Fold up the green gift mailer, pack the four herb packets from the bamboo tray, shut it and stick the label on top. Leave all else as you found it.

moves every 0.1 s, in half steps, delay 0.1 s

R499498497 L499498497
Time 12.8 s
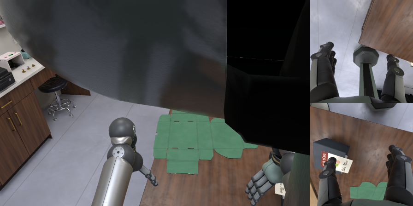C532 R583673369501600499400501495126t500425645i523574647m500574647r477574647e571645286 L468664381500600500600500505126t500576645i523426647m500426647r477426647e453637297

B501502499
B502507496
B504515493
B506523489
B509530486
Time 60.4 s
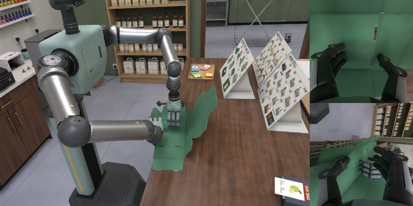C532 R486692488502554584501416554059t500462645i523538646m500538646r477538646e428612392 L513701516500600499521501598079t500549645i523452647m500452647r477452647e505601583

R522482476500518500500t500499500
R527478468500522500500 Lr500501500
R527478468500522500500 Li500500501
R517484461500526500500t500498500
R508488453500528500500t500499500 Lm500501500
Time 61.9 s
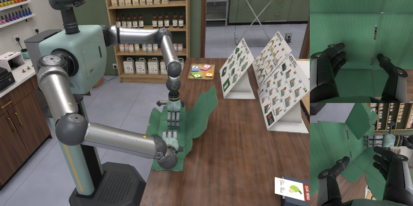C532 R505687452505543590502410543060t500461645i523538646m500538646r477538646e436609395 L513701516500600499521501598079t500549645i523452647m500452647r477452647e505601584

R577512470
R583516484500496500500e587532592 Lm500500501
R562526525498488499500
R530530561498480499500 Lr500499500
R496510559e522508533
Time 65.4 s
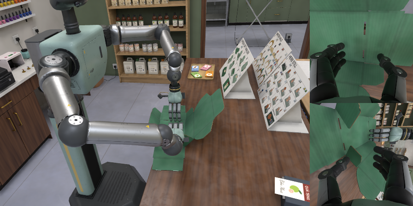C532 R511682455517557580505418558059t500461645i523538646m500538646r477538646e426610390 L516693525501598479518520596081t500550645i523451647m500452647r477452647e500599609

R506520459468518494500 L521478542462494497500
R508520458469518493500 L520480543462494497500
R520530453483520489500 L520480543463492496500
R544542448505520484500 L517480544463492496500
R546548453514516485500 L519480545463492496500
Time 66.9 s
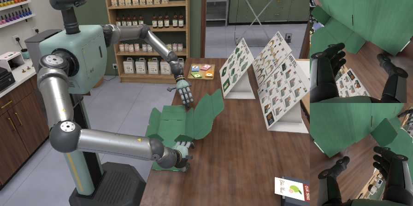C532 R520695439540564565510426567059t500461645i523538646m500538646r477538646e421615389 L535693547520564426510574566080t500549645i523452647m500452647r477452647e473608647

hold
L498500499
R497498498 Lt500501501
L498500496
hold
L498500499
hold
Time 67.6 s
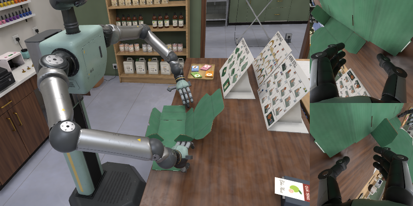C532 R520695439540564566510426567059t500461645i523538646m500538646r477538646e421615389 L535693547520564426510574567079t500549645i523452647m500452647r477452647e473608647

hold
Lt500502500
R497500501 L497502498498502499500
R486502500501502498500 L493500493498510499500
R473504502501506498500 L486498489498518499500
R468504502498508499500 L487498490498514499500t500503499
R467504500498508499500 L493500496
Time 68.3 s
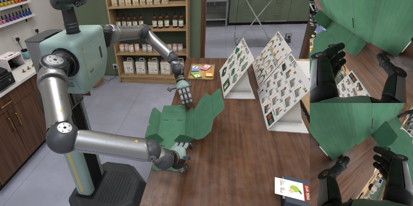C532 R516696439542564564511426566059t500461645i523538646m500538646r477538646e416615387 L533693545514564424516574565080t500549645i523452647m500452647r477452647e474608646

R468502502501506498500 L498502499t500503499
R467504503501506498500 L497504501
R466504502501506498500
R468504502500506500500t500498500
R480502502
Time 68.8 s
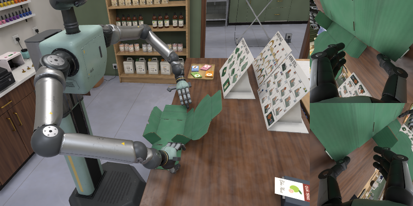C532 R508697439547563561514426566058t500463645i523538646m500538646r477538646e406614385 L533693545513563424517574565080t500549644i523452647m500452647r477452647e475608646

R492502502502502501500t500496500 Lt500504500
R497502501t500495501
hold
R492498502502498501500t500495501 L500504504
R464480508507490507500 L504508524502502501500
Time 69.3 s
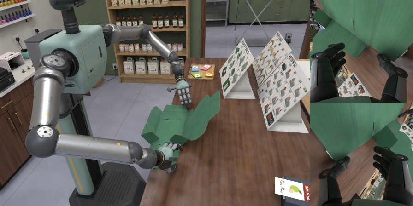C532 R506697440547563562515425565059t500462645i523538646m500538646r477538646e405614384 L533693545513563424517574565079t500548644i523452647m500452647r477452647e475608646

R434460515514482511500t500495500 L505510541506502501500t500505501
R423446518518480513500t500498500 L489498517517504503500t500508501
R419450516518478513500t500501500 L472484478526506504500
R422476496517480511500t500502500 L463474453530508505500t500509500
R425508472516484508500 L463468449532508506500t500501500
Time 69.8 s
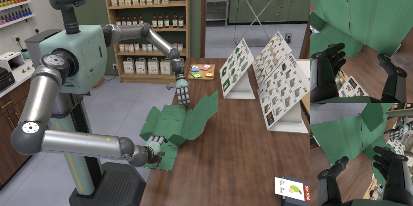C532 R486686443529557577514418556062t500459645i523538646m500538646r477538646e396608382 L529691545508576435518563576084t500553646i523452647m500452647r477452647e478605644

R426530456516486505500 L463468449532510506500t500497500
R431544452514488504500 L463472449530510505500e558470437
R459560475510494504500 L467488451532506506500
R488572504 L472504450533504504500
R510548541500498500500 L475516449534504502500
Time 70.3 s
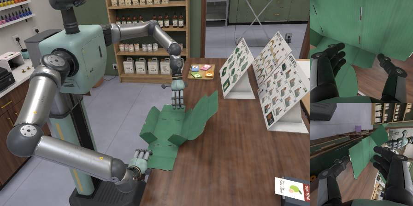C532 R472700435521550584512413548061t500459645i523538646m500538646r477538646e397612383 L520688531501592460521539590081t500551646i523452647m500452647r477452647e493599626

R515516563 L475516449534504502500
R508498547 L473514448533504504500
L472516450534502502500
L477530457533502500500
L485542467531502496500
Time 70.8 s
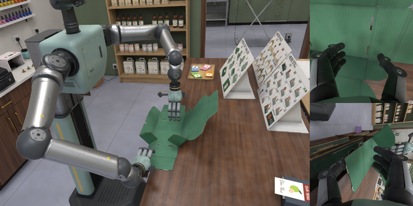C532 R475702444520550584512413549061t500459645i523538646m500538646r477538646e399614384 L514694518498600491524509597081t500550646i523452647m500452647r477452647e504598593

L492542483518500497500
L497532498506500499500e501508468
Re506496499 L500514504e498502487
L499502502
L498500503500500500500
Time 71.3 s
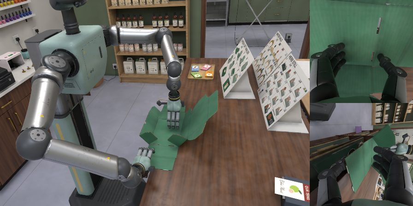C532 R475702444520550584512413549061t500459645i523538646m500538646r477538646e399614383 L513701516500600499524501597081t500550646i523452647m500452647r477452647e505600583

L499500502r500501500
hold
L499504502t500495500i500502500m500502500r500502500
L498510503t500499500i500501500m500501500r500500499
L498514503t500499499i500500499r500499500
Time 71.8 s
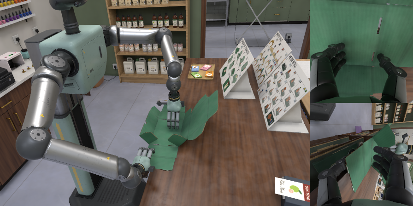C532 R474702444520550584512413549061t500459645i523538646m500538646r477538646e399614383 L513701516500600499524501597081t500550645i523452647m500452647r477452646e505600583

L498516503i500500499
L500518504i500499500
hold
hold
R501464503508502498500 L500518504i500500501
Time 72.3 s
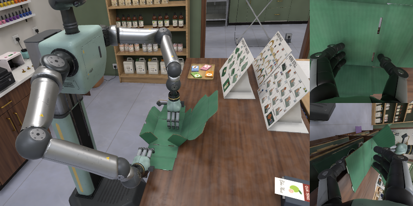C532 R474702444520550584512413549061t500459645i523538646m500538646r477538646e399614384 L513701516500600499524501597081t500551644i523452646m500452646r477452646e505600583

R501430506514502497500 Lt500498501
R509432508512500496500
R520448513511500497500
R525456513511500497500t500501499 L498520503
R524458515509500496500 Lt500497501r500499501
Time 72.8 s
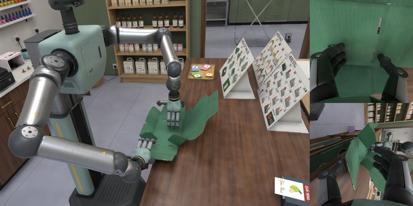C532 R478687446522540589510408538062t500459645i523538646m500538646r477538646e396611383 L513701516500600499524501597081t500551645i523452646m500452646r477452646e505600583

R525460520511500497500t500502499
R526464526514498497500t500503500 L500518504
R527468529514500497500 Lm500500501
R525470528514500497500
R524474529515500495500
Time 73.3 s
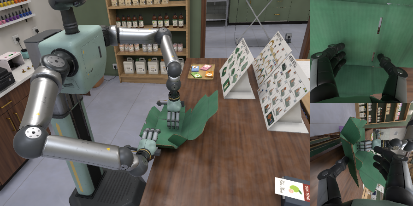C532 R485677452523528593507404528060t500460645i523538646m500538646r477538646e399613383 L513701516500600499524501597081t500550645i523452647m500452647r477452647e505600583

R523480531517500496500
R524484534518500497500 Lt500496500
R524486534519500496500
R528490546526500493500 Lt500496501
R533492553530500493500
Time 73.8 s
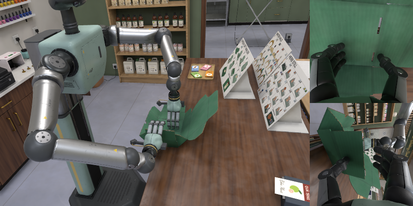C532 R492672461523509597502400509059t500461645i523538646m500538646r477538646e404621387 L513701516500600499524501597081t500550645i523452647m500452647r477452647e505600583

R522496537520502494500
R506500509504502498500
R493500470486500503500 Lm500501500
R485504444474500507500 Lt500496500i500501500
R487508445472502506500t500499500e489446479
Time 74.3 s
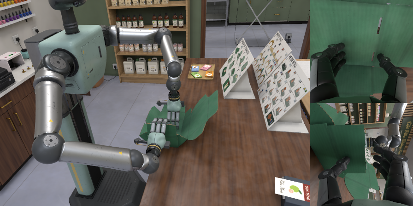C532 R493672459524511597503401510059t500462645i523538646m500538646r477538646e405621387 L513701516500600499524501597081t500550645i523452647m500452647r477452647e505600583

R490512459478500505500t500499501
R493512465481500504500
R492514467480500506500t500499500
R492508464474500507500 Li500501500
R492504464470500507500
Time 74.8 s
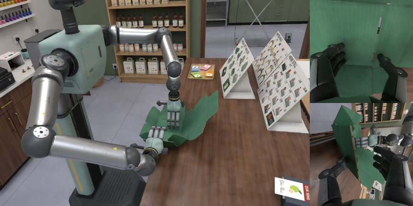C532 R490676448523532592508405531060t500460645i523538646m500538646r477538646e403611384 L513701516500600499524501597081t500550645i523452647m500452647r477452647e505600583

R495500478479498503500
Lt500495500
Lr500499500
hold
L498518503
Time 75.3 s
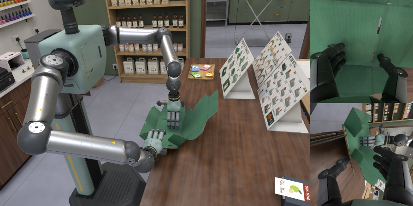C532 R489677445522540589509409539060t500460645i523538646m500538646r477538646e403609383 L513701516500600499524501597081t500550645i523452646m500452646r477452646e505600583

hold
Lt500495501
R502500504 Li500502500
Lr500499501
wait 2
R491476499485502505500 L492472505i500504500m500504500r500504500
R484456499469502509500 L485430509499500502500t500494500i500506500m500505500r500505500e503440514
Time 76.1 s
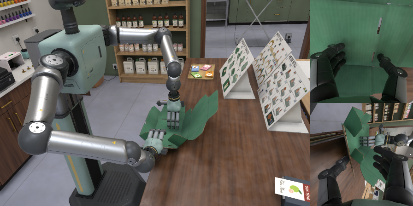C532 R489677445522542588510409541060t500460645i523538646m500538646r477538646e402607382 L513701516500600499524501597079t500549645i523452646m500452647r477451647e505599584

R485450509462500507500 L478408520486500503500t500496500i500506500m500505500r500508500e499430558
R488456523464498508500 L471414536472500506500t500498499i500505500m500505500r500505500e487460612
R498460537463500510500 L471424546464500508500i500505500m500505500r500505500e473482638
R508464545463500510500 L478432547463498510500t500498500m500505500r500504500e459496634
R511474547464500508500e566486511 L484452544464494508500t500496500e450520634
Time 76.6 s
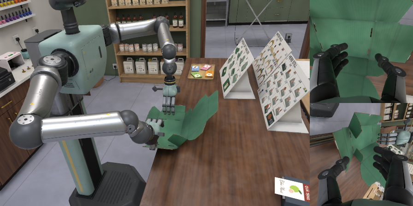C532 R488665450517570569518429568060t500460645i523538646m500538646r477538646e405599382 L507679523495598479523522595067t500544645i523460646m500459646r477460647e499588612

R512484552464500508500e580484519 L487474544465490507500t500488499i500505500m500505500r500505500
R514492561464500508500e600484529 L491488549465486507500t500499500i500501500m500501500r500501500
R513504567464500508500e609484540 L492498551465484507500t500498500i500501500m500501500r500501500
R513506570464500508500e618476552 L491500553466482505500t500502500i500499500m500499500r500499500
R513510570464500508500e620458568 L490500550466482502500t500501500
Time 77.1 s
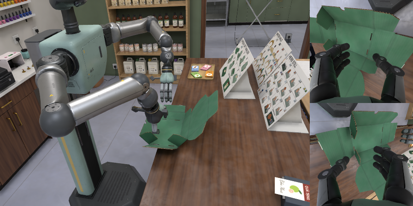C532 R491664463511589545522454586060t500460645i523538646m500538646r477538646e424596388 L504673534494587451512550586058t500539645i523463646m500463647r477463647e484595638

R513534570464500508500e622452583 L482510548467480503500
R515558566467500508500e616452601 L474522545469478500500
R516570562467500508500e610454615 L469534542473476498500
R515574556470500507500e597470624 L465540542473474498500
R508580540476500504500e570496603 L461542540473472498500
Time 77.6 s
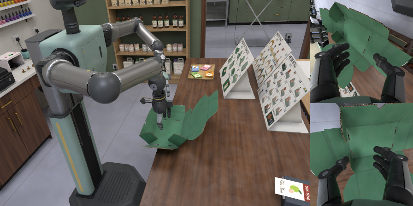C532 R497677482502599510524489596060t500460645i523538646m500538646r477538646e461582419 L499678547507567426494574567060t500539645i523463646m500462646r477463647e454599661

R502588523483500501500e547524576 L459548536476472497500
R500594507490500501500e529552544 L455560519483480497500
R499588502 L455564496490488496500
R499558497e505550508 L465548457
R498518499 L478520432
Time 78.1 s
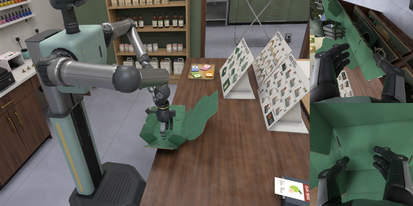C532 R497701486500600499524501597060t500460645i523538646m500538646r477538646e469593430 L488694552523554419485584552060t500540645i523463646m500462646r477463647e451604661

L487502449
hold
hold
hold
R498500499
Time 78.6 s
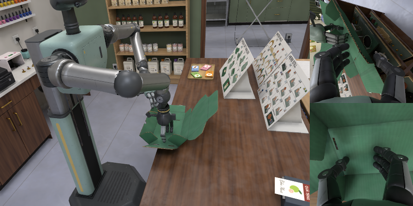C532 R498702487500600499524501597060t500460645i523538646m500538646r477538646e468594430 L486695544523554419485584552060t500540645i523463646m500462646r477463647e455607659

hold
R498500496 L498498496
R496500495 L498498496
hold
hold
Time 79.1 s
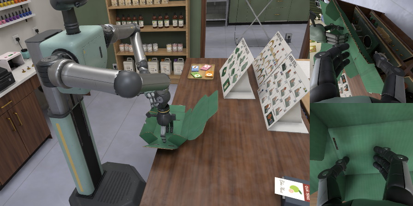C532 R497702486500600499524501597060t500460645i523538646m500538646r477538646e468594430 L486695543523554419485584552060t500540645i523463646m500462646r477463647e455607659

hold
R498500499
R498506499
R498512499
R497514498
R498516496m500501501
